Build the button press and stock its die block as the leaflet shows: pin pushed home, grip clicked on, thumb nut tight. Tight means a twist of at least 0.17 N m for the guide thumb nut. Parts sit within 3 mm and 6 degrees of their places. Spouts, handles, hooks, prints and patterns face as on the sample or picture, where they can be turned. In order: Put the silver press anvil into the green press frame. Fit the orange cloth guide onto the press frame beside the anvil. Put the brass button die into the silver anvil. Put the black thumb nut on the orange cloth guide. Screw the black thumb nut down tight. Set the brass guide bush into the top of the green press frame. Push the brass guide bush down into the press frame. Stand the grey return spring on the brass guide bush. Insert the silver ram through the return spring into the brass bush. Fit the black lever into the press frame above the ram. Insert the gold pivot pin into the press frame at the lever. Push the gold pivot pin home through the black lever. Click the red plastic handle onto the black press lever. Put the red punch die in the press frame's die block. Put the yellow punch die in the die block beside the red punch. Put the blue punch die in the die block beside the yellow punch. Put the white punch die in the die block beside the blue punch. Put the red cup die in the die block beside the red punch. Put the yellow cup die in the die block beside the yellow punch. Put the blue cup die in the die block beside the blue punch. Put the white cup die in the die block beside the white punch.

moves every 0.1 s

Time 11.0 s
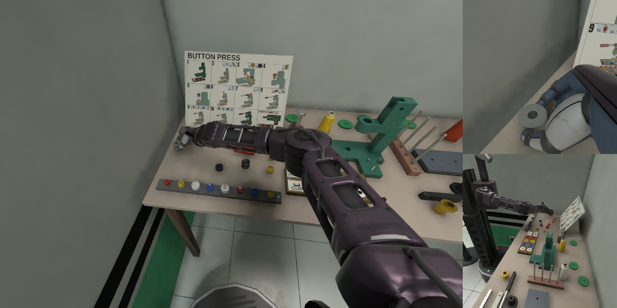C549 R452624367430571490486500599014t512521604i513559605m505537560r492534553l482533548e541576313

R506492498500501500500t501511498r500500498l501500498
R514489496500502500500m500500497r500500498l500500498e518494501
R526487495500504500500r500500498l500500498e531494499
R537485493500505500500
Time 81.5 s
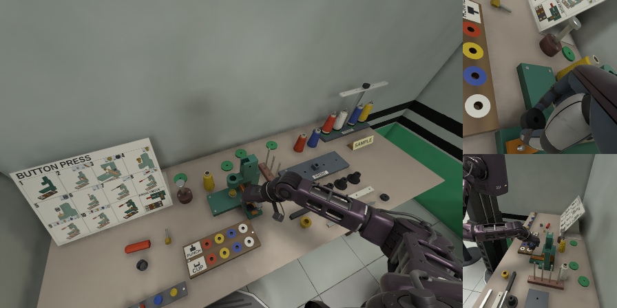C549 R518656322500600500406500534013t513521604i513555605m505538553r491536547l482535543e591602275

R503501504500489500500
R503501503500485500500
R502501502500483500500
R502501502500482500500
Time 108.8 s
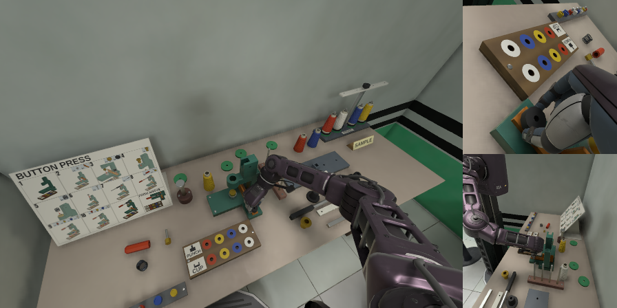C549 R523668326501600499419501442010t511523604i513555605m505537558r492533552l482533547e575597295

R499499498500520500500m500500497r500500498l501500498
R499499499500520500500e515497491
R498499499500520500500m500500497r500500498l500500498
R498499499500520500500
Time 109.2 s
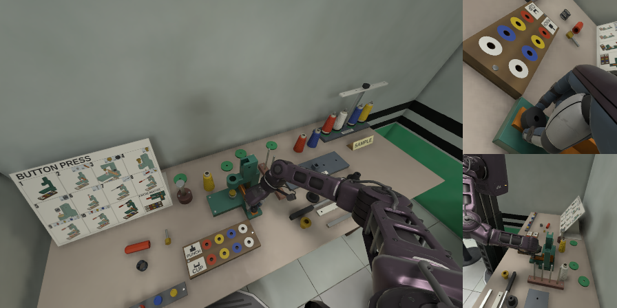C549 R523668326501600498406501467010t511523604i513555605m505537555r492533550l482533545e580597291

R498499499500520500500
R498499499500520500500t508540477m500501498r500501498l500501498
R498499499500520500500
R498499499501519500500
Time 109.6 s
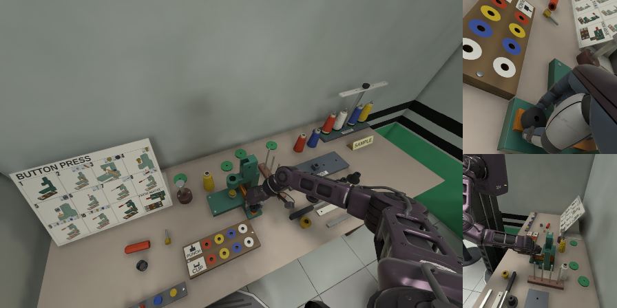C549 R522668326501600498400501494010t511523604i513555605m506537553r492534548l482534543e585596287

R498499499501519500500
R498499499500520500500r500501499l500501500
R498500499500520500500
R498500499500520500500e509496495
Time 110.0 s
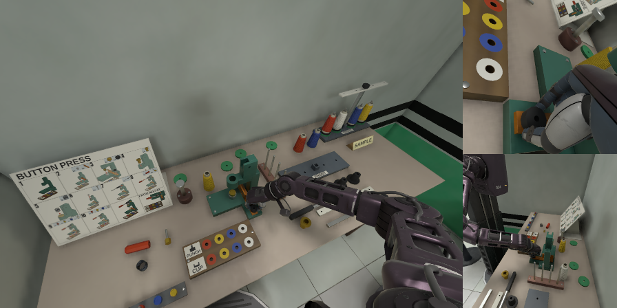C549 R522668326500600498402501522010t512523604i513555605m506538553r492535547l482535543e589596284

R498499499501520500500
R498499499501520500500t508540477i509461476r499501500
R498499499500520500500
R498499499500520500500
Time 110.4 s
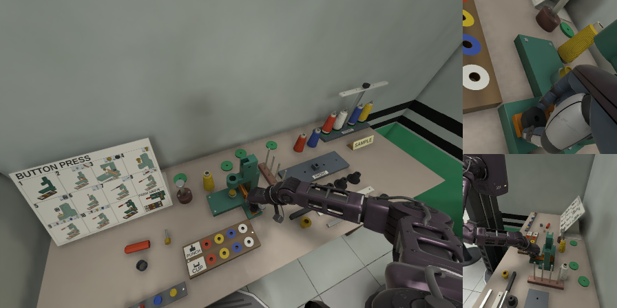C549 R523667326500600498412501548010t512523604i513555605m506538553r491536547l482535543e592595281

R498499499500519500500
R498499499501520500500
R498500499501520500500
R498499499500520500500
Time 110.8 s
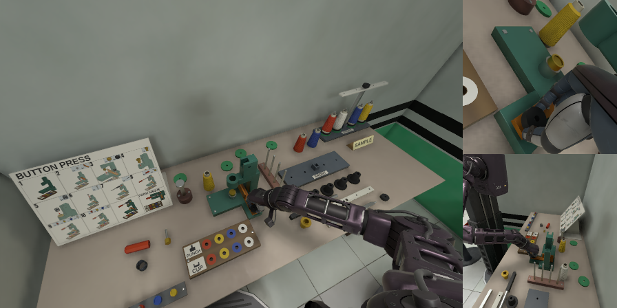C549 R523668326499600499428500570010t512524604i513555605m506538553r491536547l482535543e592600276

R498499499500520499500
R498499499500516499500
R498499500501509500500
hold
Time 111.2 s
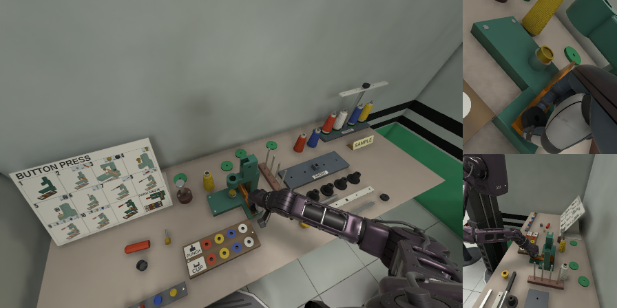C549 R523668326499600499442500582010t512524604i513555605m506538553r491536547l482535543e591605272

hold
Rt506531486i507468484
Rt502512497i502488497
Rt500499500i500501500
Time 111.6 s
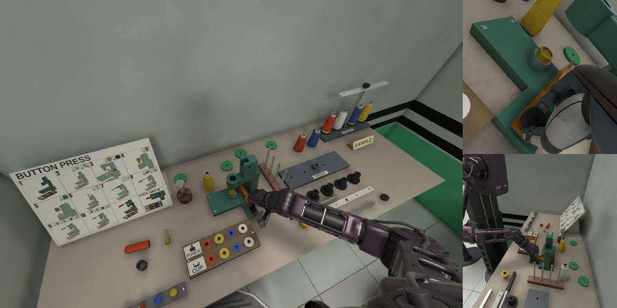C549 R523667326498600499443500582012t512522604i512555605m506538553r491536547l482535543e591605272

Rt500497500i500504500
R498500499t500496499i500505500
Rt501491499i500510500m500499504r500500501l501498502
Rt501492500i500505500m500498506r500498505l500499502
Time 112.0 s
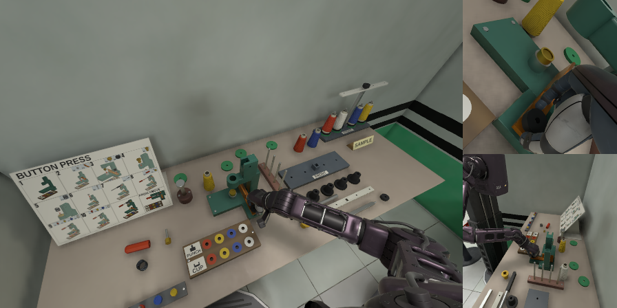C549 R522667326499600499442500582022t512516604i512563605m506537554r491536548l482534544e591605272

Rt501496500m500499507r500499504l500498504
R500500500500497499500t500500501m500500505
R499500499500482499500t500502500m500501504r500500502l500500502
R499500499500466500500l501500501
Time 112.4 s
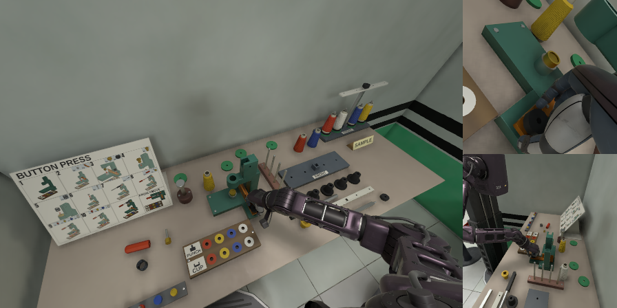C548 R522668326500600499430501571024t513514604i512564605m506536561r491534552l481533547e591603274

R500500500500459501500t500501500r500500502l501500501
R501499501500459501500r500500502l500500501
R501499502500459500500l500500501
R500498501501459500500l500500501
